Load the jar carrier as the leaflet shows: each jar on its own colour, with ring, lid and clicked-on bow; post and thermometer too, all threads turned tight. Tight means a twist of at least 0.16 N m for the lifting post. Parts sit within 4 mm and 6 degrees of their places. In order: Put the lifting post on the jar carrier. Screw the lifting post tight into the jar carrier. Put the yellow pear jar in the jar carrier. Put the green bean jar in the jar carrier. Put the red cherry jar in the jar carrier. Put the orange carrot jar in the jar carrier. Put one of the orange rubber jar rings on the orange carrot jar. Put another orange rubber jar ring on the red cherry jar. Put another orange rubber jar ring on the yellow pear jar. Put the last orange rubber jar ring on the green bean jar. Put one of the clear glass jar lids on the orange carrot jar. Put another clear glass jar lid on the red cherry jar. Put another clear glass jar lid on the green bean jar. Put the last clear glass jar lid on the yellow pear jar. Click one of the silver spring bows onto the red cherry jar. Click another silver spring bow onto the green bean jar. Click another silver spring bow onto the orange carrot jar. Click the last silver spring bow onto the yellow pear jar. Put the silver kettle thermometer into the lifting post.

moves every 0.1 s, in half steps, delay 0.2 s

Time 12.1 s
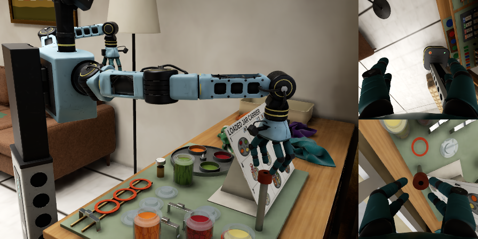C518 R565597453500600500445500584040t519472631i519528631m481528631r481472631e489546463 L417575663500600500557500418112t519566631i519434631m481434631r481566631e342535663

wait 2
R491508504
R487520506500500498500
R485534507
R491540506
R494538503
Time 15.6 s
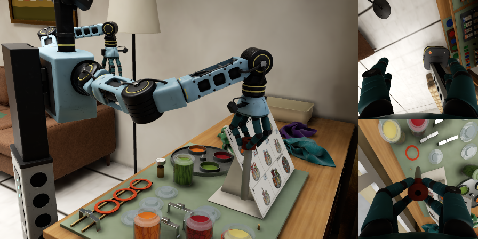C518 R550582459502600500435501576014t519485629i519515629m481515629r481484630e479554452 L417575663500600500557500418112t519566631i519434631m481434631r481566631e342535663

R428474552500474502500e460488473 Le502498500
R411470571500464502500e452476470 Le502498500
R405470591500454502500e458476473
R408470606500450502500e473476485 Le500500500
R425480613500448502500
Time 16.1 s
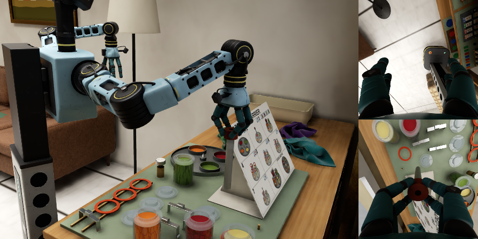C518 R537578469501600500423501564014t519485629i519515629m481515629r481484630e472556447 L417575663500600500557500418112t519566631i519434631m481434631r481566631e342535663

R442488618501448504500
R457494622501448504500
R470496625503450504500
R481498630502450502500
R492500632502450502500
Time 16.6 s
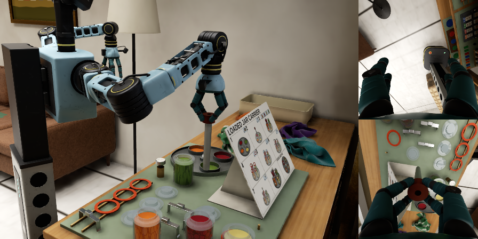C518 R525575491501600499406501534014t519485629i519515629m481515629r481484630e471553447 L417575663500600500557500418112t519566631i519434631m481434631r481566631e342534663

R500504634502448502500
R507506637502448502500
R513508638502448500500
R517508639502448500500
R520510641502450500500e569488601
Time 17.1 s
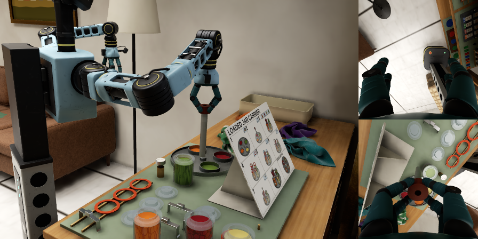C518 R524575518500600499400500500014t519485629i519515629m481515629r481484630e485551457 L417575663500600500557500418112t519566631i519434631m481434631r481566631e342535663

R520512641502450500500
R520516641502450500500
R517522639502448500500
R515530636502448498500
R509540628502452498500
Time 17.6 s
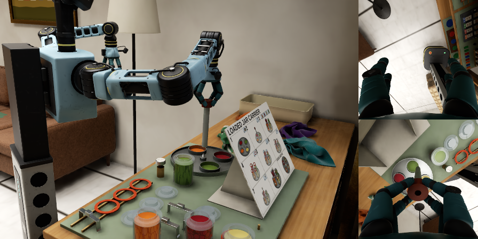C518 R529578545499600499406499466014t519485629i519515629m481515629r481484630e499549478 L417575663500600500557500418112t519566631i519434631m481434631r481566631e342535663

R505550603502460498500
R500560575502472498500
R497560541
R497554519502492500500
R497536505
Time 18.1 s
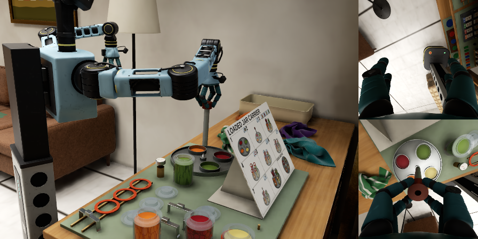C518 R531587567500600499420499441014t519485629i519515629m481515629r481484630e504550497 L417575663500600500557500418112t519566631i519434631m481434631r481566631e342535663

R498518500502498500500i501463475m501463475r501539473
Ri501463475m501463475r501539473e500498500
Ri501463475m501463475r501539473
Ri501463475m501463475r501539473
Ri501463475m501463475r501539473
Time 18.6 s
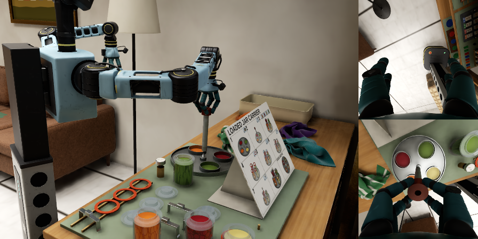C518 R531593569500600500421500439014t519485629i519515629m481515629r481484630e505553498 L417575663500600500557500418112t519566631i519434631m481434631r481566631e342535663

Ri501463475m501463475r501539472
Ri501463475m501463475r501539472
Ri501463475m501463475r501539472
Rt498523488i502463475m502463475r501539473
Ri502463475m502463475r501539473
Ri502463475m502463475r502539473
Rt499523488i502463475m502463475r502539473
Ri502463475m502463475r502539473
R499498496i502463475m502463475r502539473
Ri502463475m502463475r502539473
Ri502463475m502463475r502539473
R497498496i502463475m502463475r502539472
Ri502463475m502463475r502539472
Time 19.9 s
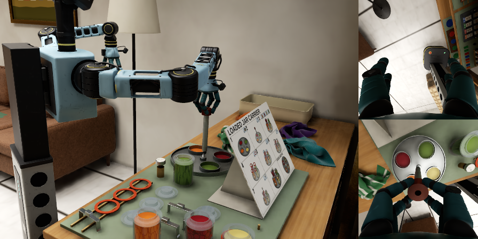C518 R531593569500600500421500439014t519485629i519515629m481515630r481484630e505553498 L417575663500600500557500418112t519566631i519434631m481434631r481566631e342535663

Ri502463475m502463475r502539472
Ri502463475m502463474r502539472
R498500498i502463475m502463474r502539472
R495504497i502463475m502463474r502539472
R493508497i502463475m502463475r502539472
R491510498i502463475m502463475r502539472
R493510497i502463475m502463474r502539472
R496510499i502463475m502463474r502539472
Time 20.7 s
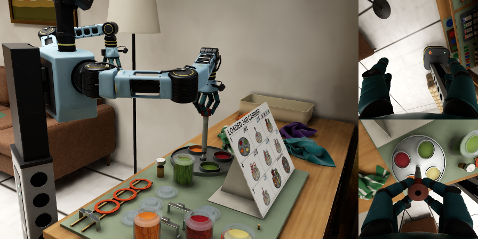C518 R531594568500600500421500439014t519485629i519515629m481515630r481484630e504553497 L417575663500600500557500418112t519566631i519434631m481434631r481566631e342535663

R498512498i502463475m502463474r502539472
R498512498i502463475m502463475r502539472
R498512498i502463475m502463475r502539472
R498512498i502463475m502463474r502539472
R498512498i502463475m502463474r502539472
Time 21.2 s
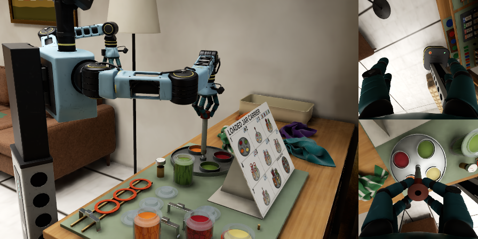C518 R530597568500600500421500439014t519485629i519515629m481515630r481484630e504554497 L417575663500600500557500418112t519566631i519434631m481434631r481566631e342535663

R498512498i502463475m502463474r502539472
R498510498i502463475m502463474r502539472
R498510498i502463475m502463474r502539472
R498498498i502463475m502464475r502539472
Ri502463475m502464475r502539472
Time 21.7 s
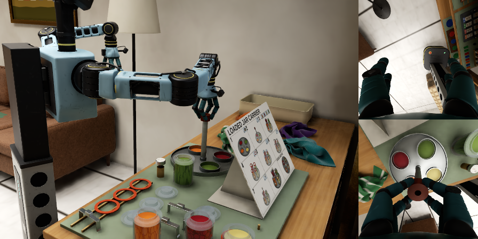C518 R530599568500600500421500439014t519485629i519515629m481514629r481484630e504555497 L417575663500600500557500418112t519566631i519434631m481434631r481566631e342535663

Ri502463475m502464475r502539472
Ri502463475m502464475r502539472
Ri502463475m502464475r502539472
Ri502463475m502464475r502539472
R496498499i502463475m502464475r502539472
Ri502463475m502464475r502539472
R496498501500502500500i502463475m502464475r502539472
R496498501500532500500i502463475m502464475r502539472
R496498501500576500500i502463475m502464475r502539472
R496498501500616500500i502463475m502464475r502539472
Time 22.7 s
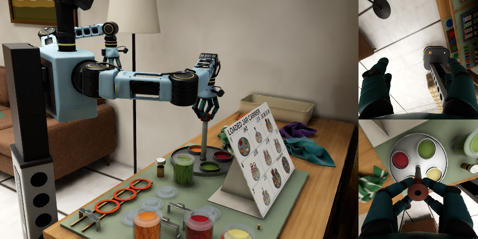C518 R530599568500600500421500439014t519485629i519515629m481514629r481484630e504555497 L417575663500600500557500418112t519566631i519434631m481434631r481566631e342535663

R496498501500640500500i502463475m502464475r502539472
R496498501500648500500i502463475m502464475r502539472e501500504
R496498501500650500500i502463475m502464475r502539472
R498498500500650500500i502463475m502464475r502539472
R498498500500650500500i502463475m502464475r502539472
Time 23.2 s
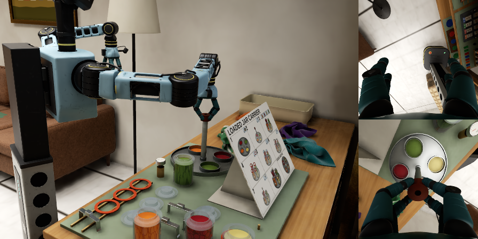C518 R530599569500600500400500505014t519485629i519515629m481514629r481484630e504556497 L417575663500600500557500418112t519566631i519434631m481434631r481566631e342535663

R496498499500650500500i502463475m502464475r502539472e500500502
R496498499500648500500i502463475m502464475r502539472
R496498499500648500500i502464475m502464475r502539472
R496498499500648500500i502464475m502464475r502539472
R496498499500648500500i502463475m502464475r502539472e500498502
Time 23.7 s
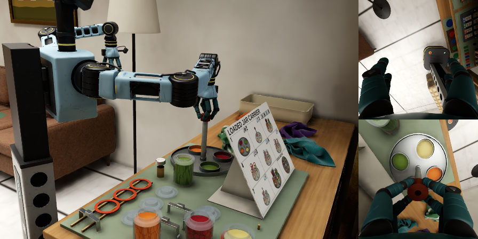C518 R530599569500600500453500588014t519485629i519515629m481515629r481484630e504556497 L417575663500600500557500418112t519566631i519434631m481434631r481566631e342535663

R496498499500648500500i502463475m502464475r502539472
R496498499500648500500i502463475m502463475r502539472
R496498499502648500500i502463475m502463475r502539472
R496498499502648500500i502463475m502463475r502539472
R496498499502648500500i502463475m502463475r502539472e500502500
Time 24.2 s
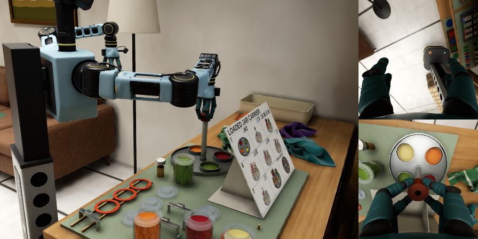C518 R530599569500600500551500586013t519485629i519515629m481515629r481484630e504556497 L417575663500600500557500418112t519566631i519434631m481434631r481566631e342535663

R496498499500648500500i502463476m502463475r502539472
R496498501500648500500i502463475m502463475r502539472
R496498501500648500500i502463475m502463475r502539472
R496498501500648500500i502463475m502463475r502539472e501498506
R496498501500648500500i502463476m502463475r502539472
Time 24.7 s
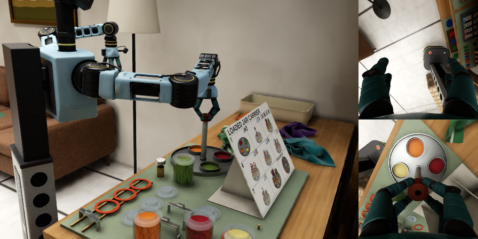C518 R530599568500600500600500501014t519485629i519515629m481515629r481484630e504557497 L417575663500600500557500418112t519566631i519434631m481434631r481566631e342535663

R496498501500648500500i502463475m502463475r502539472
R496498501502648500500i502463476m502463475r502539472
R496500501502646500500t499521490i502466479m502466478r502536476
R496500501500618500500t499510497i501483493m501483493r501518492
R496500501500574500500t500499500i500501500m500501500r500499500
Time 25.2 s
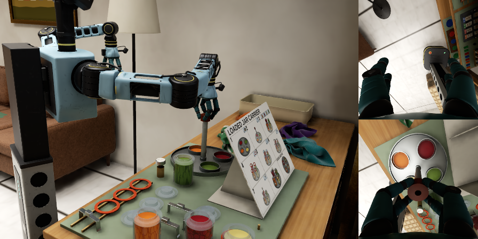C518 R530600568500600500552500415014t519485629i519515629m481515629r481485630e504557498 L417575663500600500557500418112t519566631i519434631m481434631r481566631e342535663

R496500501500504500500t500498500i500502500m500502500r500497500e500496500
R496500501500440500500t500496500i500504500m500504500r500496500e500492498
R496500499500392500500t500490500i500509500m500509500r500491500
R498500498500370500500t499488502i500510501m500512501r500491501
R498500498500362500500i500509501m500512501
